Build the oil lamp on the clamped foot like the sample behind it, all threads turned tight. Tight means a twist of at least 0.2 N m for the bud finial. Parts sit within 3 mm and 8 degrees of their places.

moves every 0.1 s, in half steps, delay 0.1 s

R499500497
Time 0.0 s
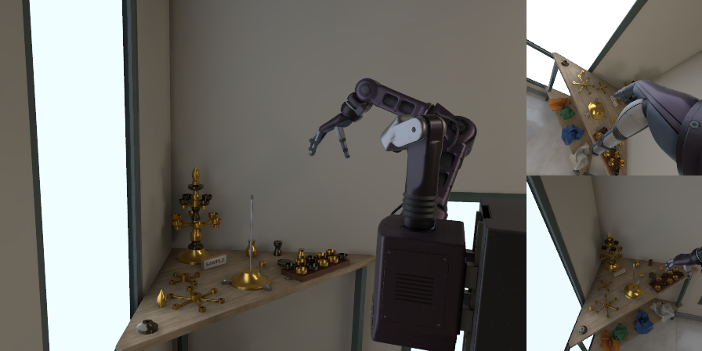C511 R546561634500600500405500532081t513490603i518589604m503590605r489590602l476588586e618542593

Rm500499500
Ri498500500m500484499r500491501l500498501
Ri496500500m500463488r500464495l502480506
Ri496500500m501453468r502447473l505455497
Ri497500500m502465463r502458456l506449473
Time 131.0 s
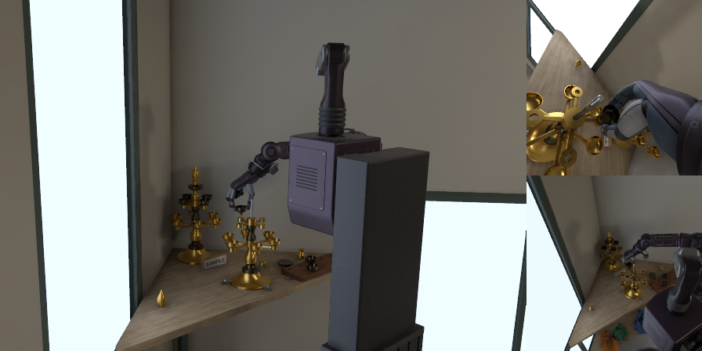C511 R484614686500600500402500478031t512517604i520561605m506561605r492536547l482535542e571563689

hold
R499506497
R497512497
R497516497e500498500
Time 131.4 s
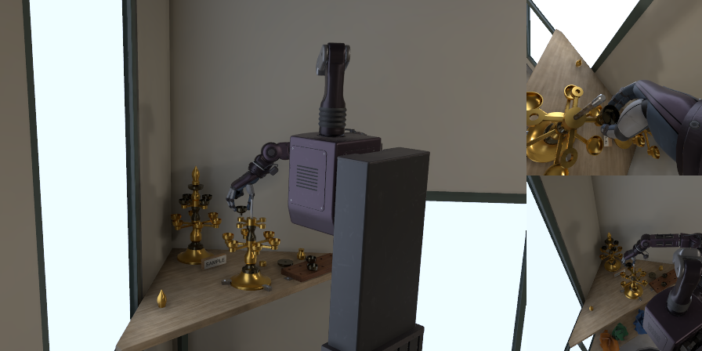C511 R483615686500600500402500478031t512517604i520561605m506561605r492536547l482535542e571564689

R500512496e500498500
R500506496
hold
hold
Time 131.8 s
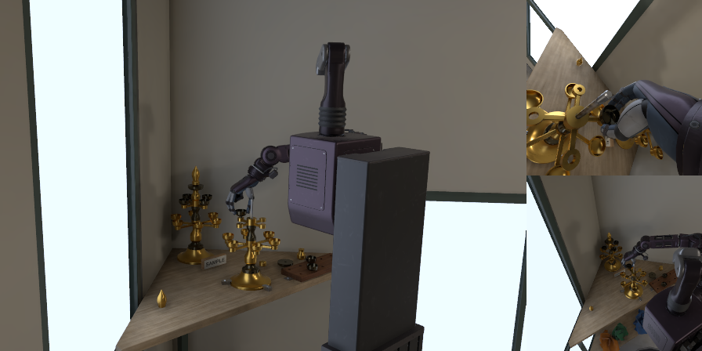C511 R483617685500600500402500478031t512517604i520561605m506561605r492536547l482535542e571564689

R501504498
R502508501t500509499i499496500m500495499
Rt500503500i500499500m500498500
R501502498t500499500i500501500m500501500
Rt500497500i500503500m500503500
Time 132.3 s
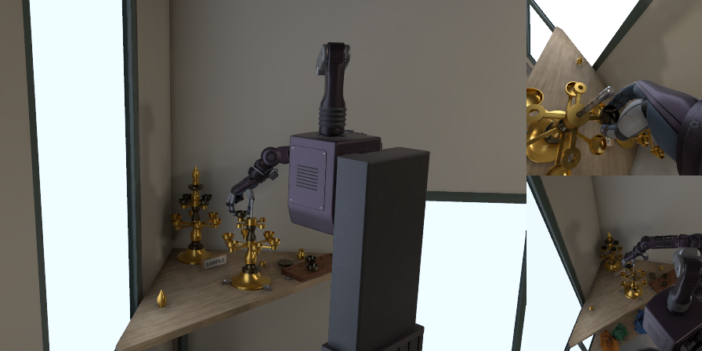C511 R484618686500600500402500478033t512516604i520562605m506562605r492536547l482535542e571564689

Rt500495500i500505500m500505500
Rt500492500i500508500m500508500r500499503l500499503
R501500498t500494500i500506500l500499502
Rr500498506l500498505
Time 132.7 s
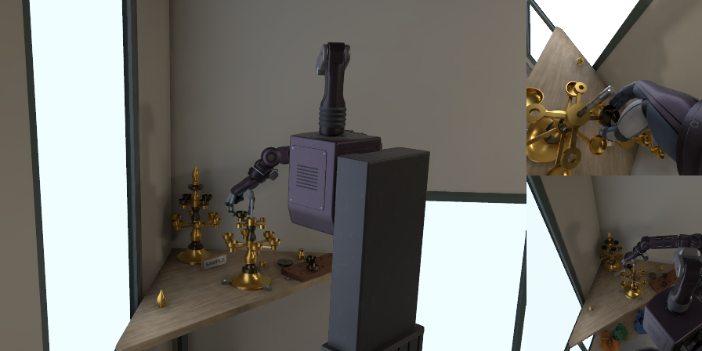C511 R484618686500600500402500478046t512510604i520568606m506568605r492535548l482535544e571564689

Rm500501500r500499503l500499502
R500484496500498500500l501498503
R500458496500494500500r500500502l501499502
R508448501502490501500
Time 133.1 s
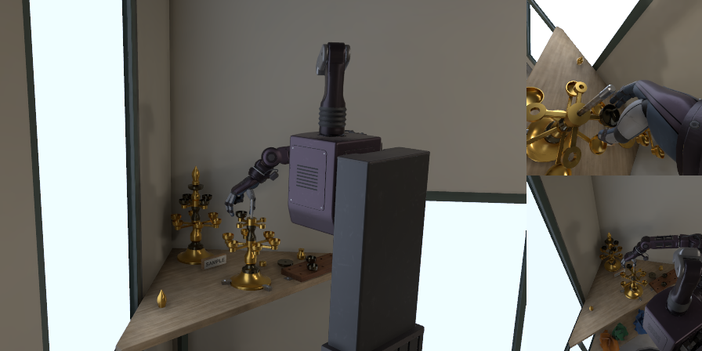C511 R484617686500600500403500477049t512508604i520570605m506570605r492534552l482532547e571563689

R524462510500484500500l500500501
R549488522500484500500r500500502l500500501
R574510537500488500500
R592526544500492500500
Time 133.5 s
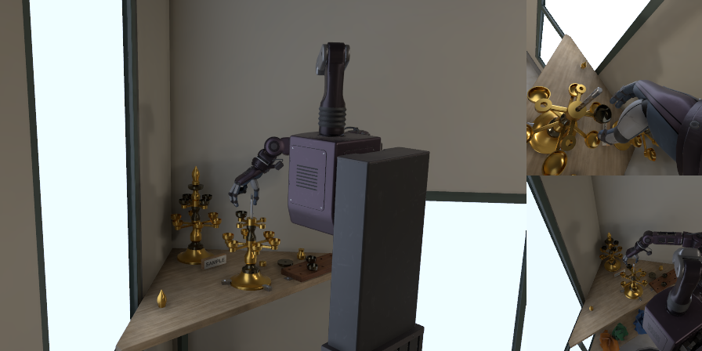C511 R490611689500600501405500468050t512508604i520570605m506570605r492534555l482532549e578563688

R598530547500492500500l500501501
R600536541500490500500e569504481
R596542535500488500500e563506478
R593550526500486500500e557508478
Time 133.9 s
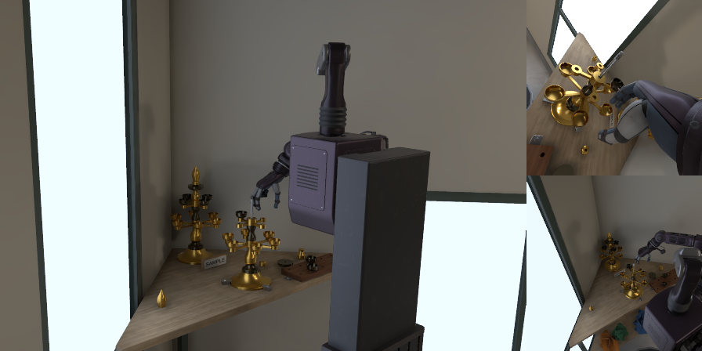C511 R509618698499600500407500463050t512508604i520570605m506570605r492534555l482533550e592565685

R593560517501484498500
R589568504501480498500
R581574492500476500500
R576582484500474500500
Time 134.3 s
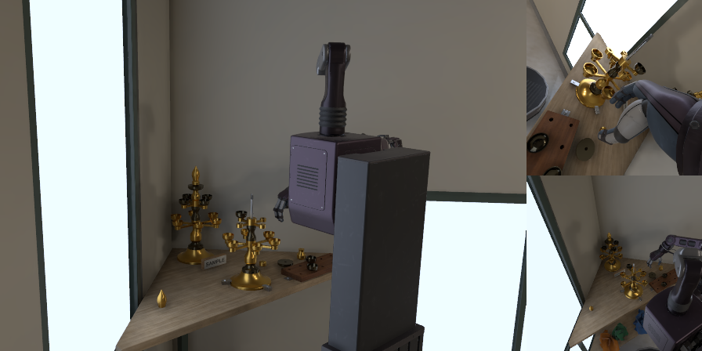C511 R529632701499600500413500450050t512508604i520570605m506570605r492534555l482533550e601568681

R570584477500474500500
R567584474501474498500
R560576475500476500500
R547568480502480501500
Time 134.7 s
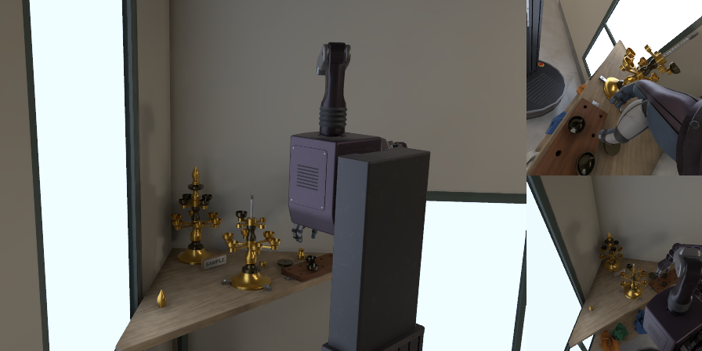C511 R543648697499600500423500436050t512508604i520570605m506570605r492534555l482533550e604572679

R529560486500488500500
R512542492501494498500
R503520497
hold
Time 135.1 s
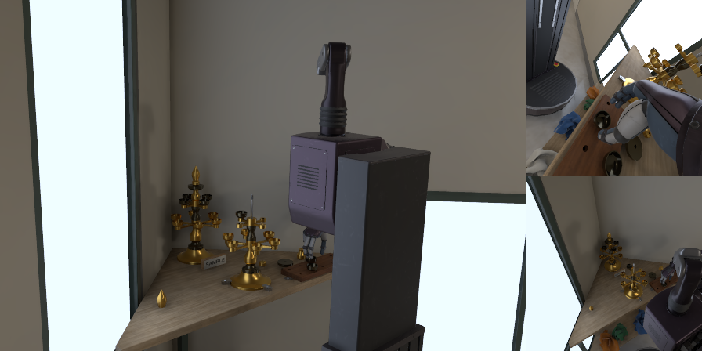C511 R547657695500600500427500431050t512508604i520570605m506570605r492534555l482533550e603575678

hold
hold
R488520497
R481540499
R481546499
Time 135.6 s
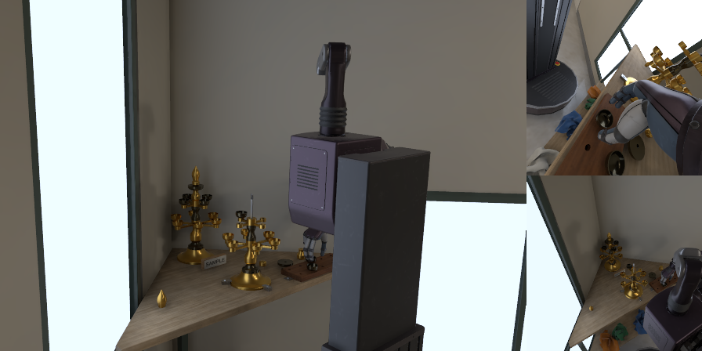C511 R546659695500600500427500431050t512508604i520570605m506570605r492534555l482533550e600577679

R489534500t501506500i500494500m500494500e478516506
R496520498t501512500i500488500m500488500
Rt500512500i500488500m500488500
R499502497t500510500i500494500m500494500
